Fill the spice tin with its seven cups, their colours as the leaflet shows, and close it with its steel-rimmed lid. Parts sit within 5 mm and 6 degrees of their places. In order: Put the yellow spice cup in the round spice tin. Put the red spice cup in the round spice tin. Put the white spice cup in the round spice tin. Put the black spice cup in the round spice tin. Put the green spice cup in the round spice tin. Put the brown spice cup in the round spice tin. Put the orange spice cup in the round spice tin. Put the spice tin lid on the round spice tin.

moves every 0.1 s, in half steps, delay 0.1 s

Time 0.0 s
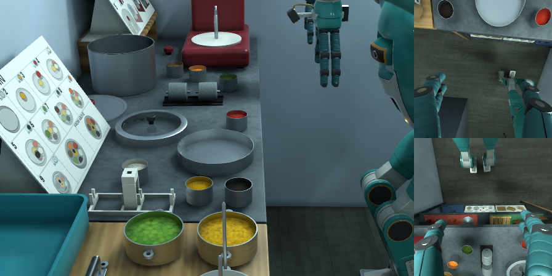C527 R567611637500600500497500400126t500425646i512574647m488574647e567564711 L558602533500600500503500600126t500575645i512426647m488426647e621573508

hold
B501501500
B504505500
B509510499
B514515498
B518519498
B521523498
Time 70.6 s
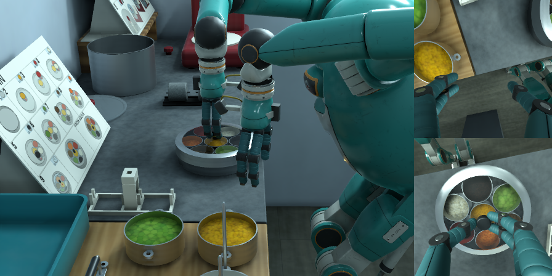C527 R497643547502600499480499402018t500481646i512516647m488517647e508581622 L518634486500600500538500593088t500553646i512448647m488448647e584561454

R500480500t500493500i500510500m500508500
R500470500t500485500i500516499m500515500
R501460502t500479500i500522499m500522500
R505446505t500477500i500523500m500523500
R508434508i500516500
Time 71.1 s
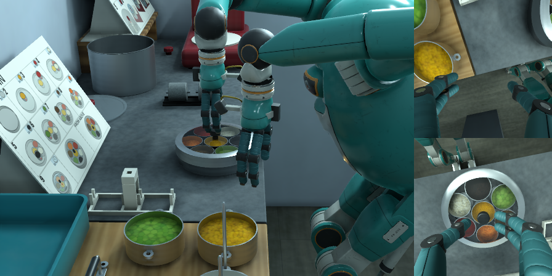C527 R497637548502600498480499402048t500466646i512532647m488532647e509578622 L518634486500600500538500593088t500553646i512448647m488448647e584561454

R516426517e510452517
R528424528
R539432541
R547446551
R550468554
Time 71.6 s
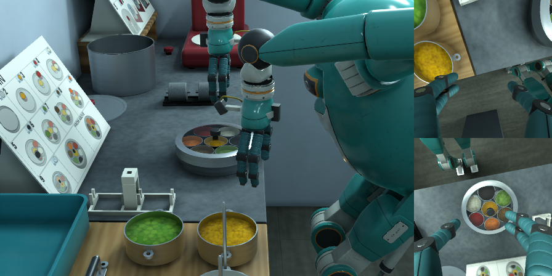C527 R504618554501600498481499402080t500451646i512547647m488547647e511566628 L518634486500600500538500593088t500553646i512448647m488448647e584562454

R549486552
R536504538
R523514522
R510514511
R503508503
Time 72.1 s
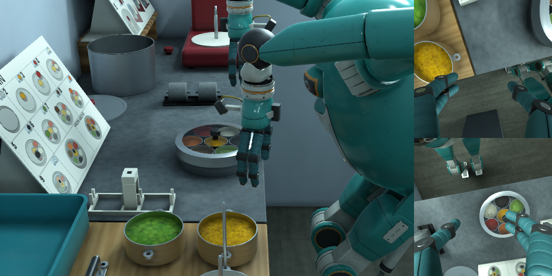C527 R514615565501600498480498402080t500451646i512547647m488548647e511564640 L518634486500600500538500593088t500553646i512448647m488448647e584562454

R500504500
hold
hold
hold
hold
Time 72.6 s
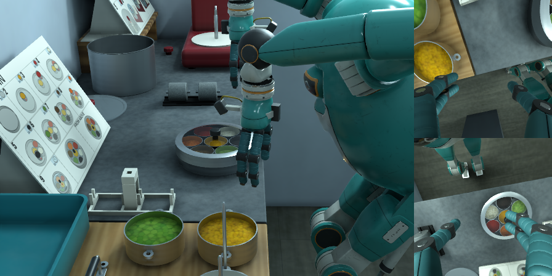C527 R515616566502600498480499402080t500451646i512547647m488548647e511564641 L518634486500600500538500593088t500553646i512448647m488448647e584562454

hold
hold
hold
hold
hold
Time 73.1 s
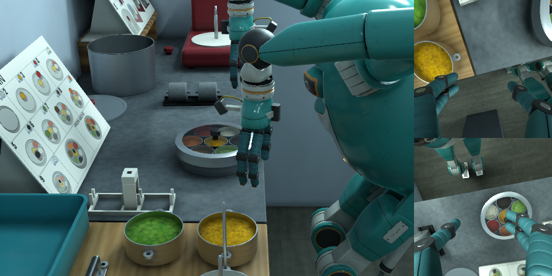C527 R515616566502600498480499402080t500451646i512547647m488548647e510564641 L518634486500600500538500593088t500553646i512448647m488448647e584562454

done
